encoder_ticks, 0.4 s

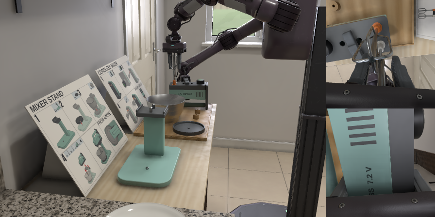R joints 59 22 -93 41 -58 82 92, 480 -35 102, -31 95 1, 3 1 100, 70. L joints 110 -12 -126 58 -66 39 64, 551 -59 217, -3 0 -100, 99 -14 -3, 35. Torso joints 839. Base. Camera 138 1543 530, 27 -91 -31, -96 -28 0
2715,2293,987,2514,1386,2985,3090,70,3305,1912,620,2711,1299,2491,2773,35,839,0,0,2048

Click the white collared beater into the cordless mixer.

2715,2293,986,2514,1386,2982,3089,60,3267,1916,655,2685,1260,2448,2915,0,839,0,0,2048
